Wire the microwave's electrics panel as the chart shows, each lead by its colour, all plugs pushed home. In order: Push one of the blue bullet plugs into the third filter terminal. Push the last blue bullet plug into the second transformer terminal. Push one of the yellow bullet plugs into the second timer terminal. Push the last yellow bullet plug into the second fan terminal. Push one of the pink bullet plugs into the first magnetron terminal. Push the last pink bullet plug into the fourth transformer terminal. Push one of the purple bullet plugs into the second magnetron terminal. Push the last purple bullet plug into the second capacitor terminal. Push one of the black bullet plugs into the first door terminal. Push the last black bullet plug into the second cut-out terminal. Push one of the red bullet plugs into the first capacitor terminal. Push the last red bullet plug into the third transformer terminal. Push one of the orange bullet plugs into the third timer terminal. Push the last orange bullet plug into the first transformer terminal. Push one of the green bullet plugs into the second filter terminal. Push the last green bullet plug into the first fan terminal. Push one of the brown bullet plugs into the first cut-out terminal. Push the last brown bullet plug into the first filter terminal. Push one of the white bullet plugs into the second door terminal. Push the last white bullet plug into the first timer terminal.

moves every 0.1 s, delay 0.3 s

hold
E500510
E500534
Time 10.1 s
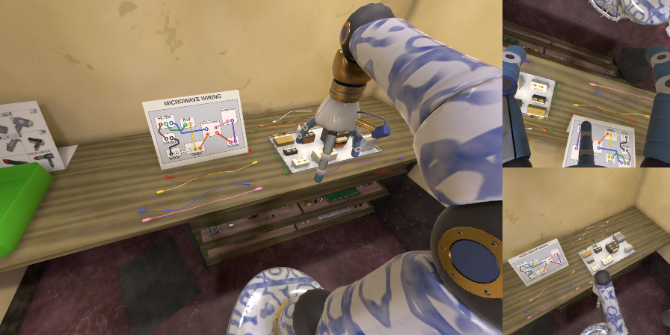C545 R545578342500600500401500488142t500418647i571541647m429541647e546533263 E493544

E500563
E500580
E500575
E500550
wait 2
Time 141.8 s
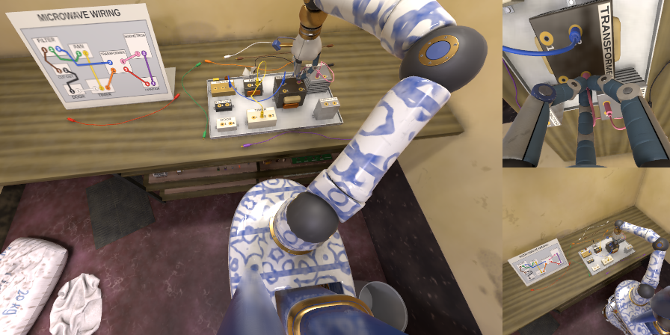C566 R543623396507600506554492583001t500493646i508505647m491504647e572552319 E493566

Rt500508496i490494494m511495494
hold
Rt500502498i495497496m506498496
Rt500492500i504503499m496503499
Rt500485500i511506500m490507500
Rt500485501i512507501m489508501
Ri509505501m491506501
Rt500497500i504502500m496502500
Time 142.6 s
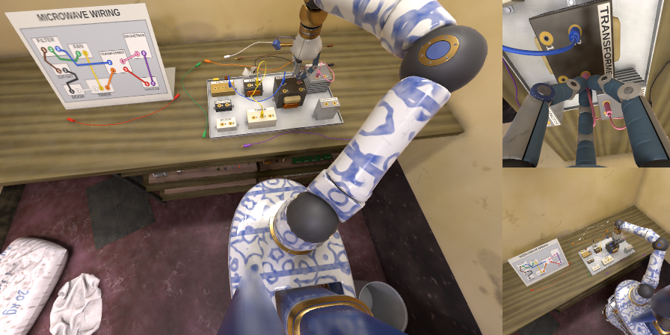C566 R543623395507600505555492583004t500491646i509505646m491504646e572552318 E493566

Ri501501500
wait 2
R500499500
hold
R500498500
R500492500
R500484500
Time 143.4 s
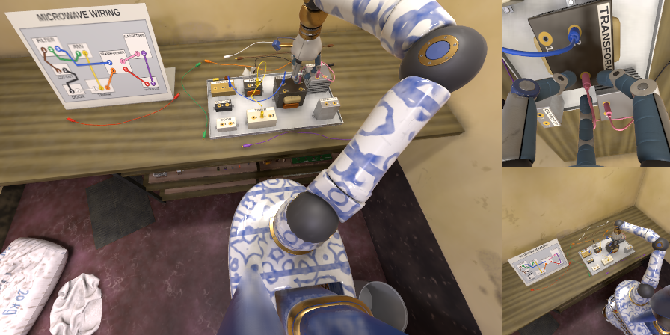C566 R543623395507600505554492584030t500477646i520512647m480511646e572552318 E493566

R500480500
R500480500499500501500
R500479500498500502500
R500477500
R500476499499500502500
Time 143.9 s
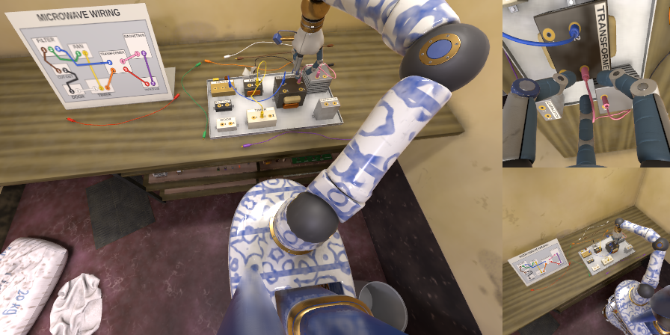C566 R543617396507600505554492584030t500477646i520512647m480511646e571550317 E493566

R500478499
R501486500499500501500
hold
hold
hold
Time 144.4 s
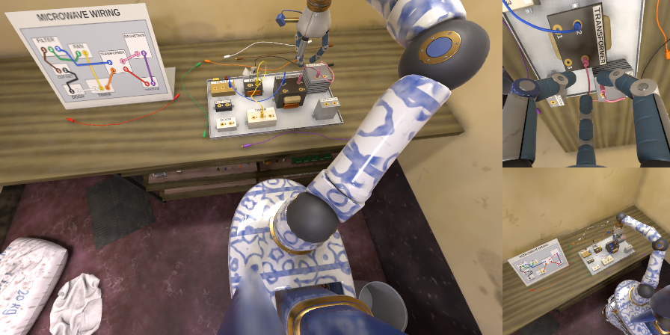C566 R543606395503600504555495584030t500477646i520512647m480511646e569549317 E493566

R504500496500495500500
R510500491499488500500
R517500485499480500500
R521501481499473500500
R525502478499469500500
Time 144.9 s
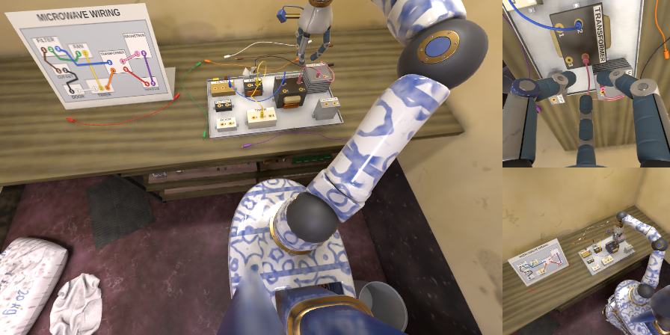C566 R543605395503600503552496585030t500477646i520512647m480511646e569549317 E493566

R527503476498468500500
R527505476498467500500
R527509476499466500500
R528514476499466500500
R528518475498466501500
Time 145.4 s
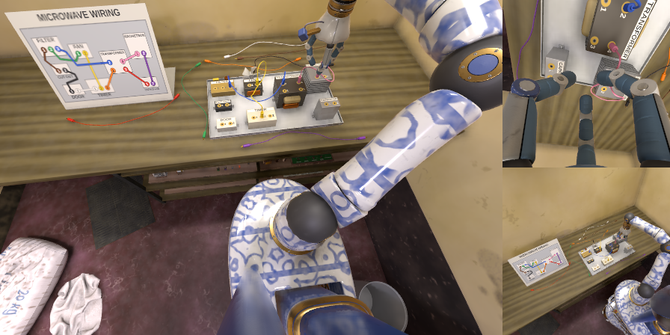C566 R555605385502600502507497600030t500477646i520512647m480511646e580549307 E493566

R527519476498466501500
R527520476499466500500
R528520475500466500500
R528520475499466501500e526526477
R528521475499466501500e525529477
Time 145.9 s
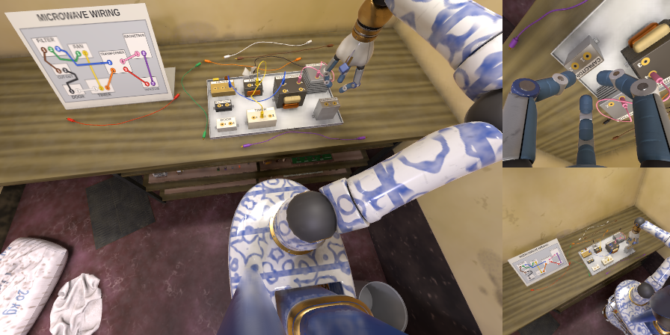C566 R569613372499600501448499585030t500477646i520512647m480511646e594556294 E493566

R527522476500466501500e521529477
R527521476500467500500e517526475
R527522476500467500500e510515473
R525522478500468501500e506510474
R522521479500471501500e502504476
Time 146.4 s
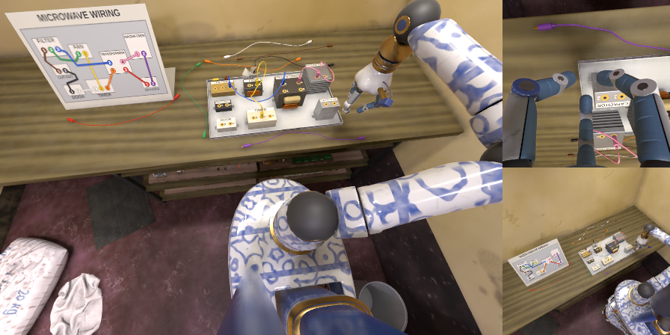C566 R583624359497600501408497539030t500477646i520512647m480511646e607569281 E493566

R517521486500479500500e502504483
R509518492500489500500
R503511498500496500500
R501504499
hold
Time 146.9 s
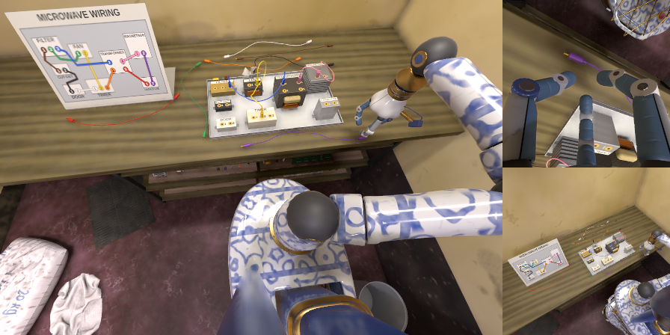C566 R595635348496600500401496487030t500477646i520512647m480511646e611575269 E493566

hold
Rt500488500i497498500m503498500
Rt500485500
Rt500486500i497498500
hold
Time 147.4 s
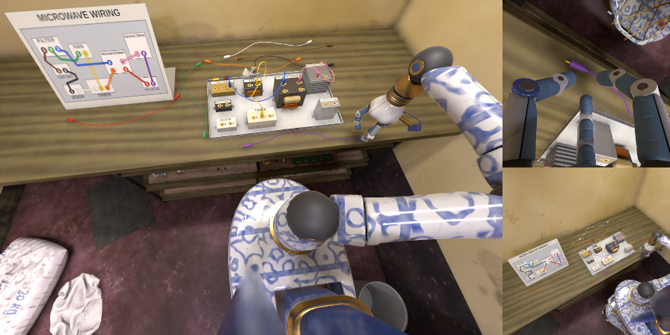C566 R596638347496600499401496484030t500477646i520512647m480511646e611577267 E493566

Rm501500500
hold
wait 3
R498510500500499500500
R497519499e500500500
R498522499e498495500
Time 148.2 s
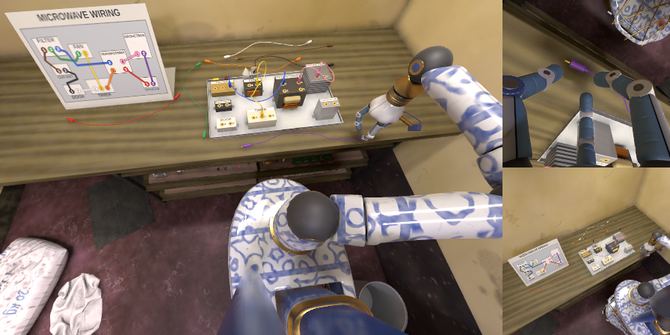C566 R596638347496600499401496484036t500460647i517509647m483510646e611577267 E493566

R499519499e499498501
R500511500e500501501
R500504500
hold
hold
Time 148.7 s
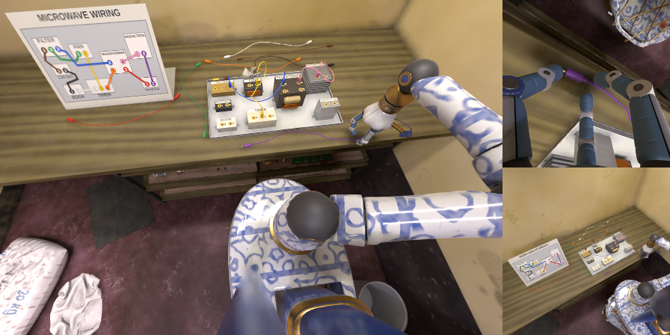C566 R595647347496600499402496483036t500460647i517509647m483510646e611576268 E493566

Rt500501500
Rt500501501
hold
Ri493496501m507496501
hold
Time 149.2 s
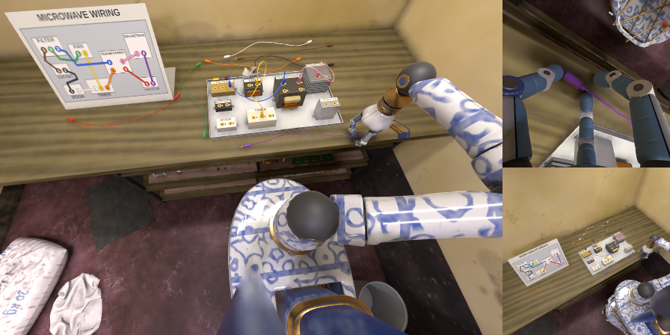C566 R595647347496600499402496483036t500461646i517509647m483510646e611576268 E493566

Rt500499500i493496500m507496500
Ri494497499m506497499
Rt500498499
hold
Rt500499499
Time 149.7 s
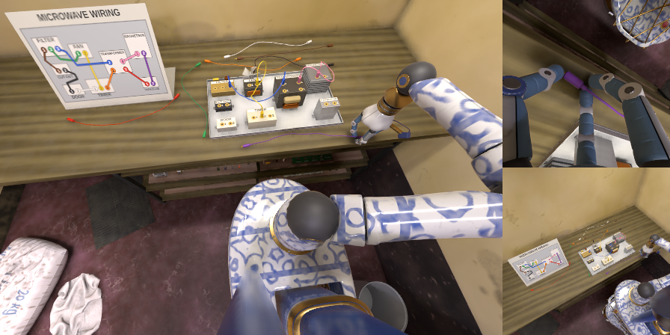C566 R596647347496600500402496483025t500461647i510506648m490506647e611576268 E493566

hold
Rt500501501
Rt500502501
Rt500503502
hold
Rt500503501
Rt500502500
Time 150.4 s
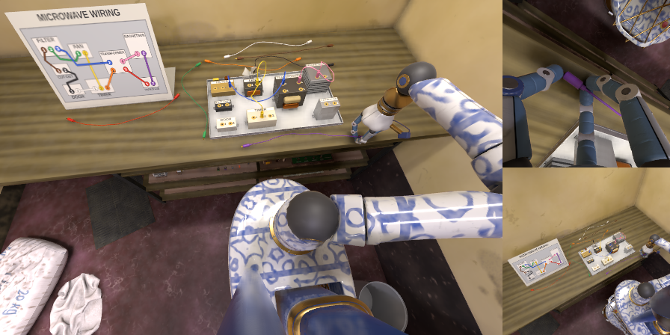C566 R595647347496600499402496483022t500461646i507504647m493505647e611576268 E493566

R499501500500500498500t500501499
R498501500501500494500t500499498m501499500
R497501500502500488500t500498497m501498499
R497499500503500480500t500497497
R496499500504500475500t500498500m501499499
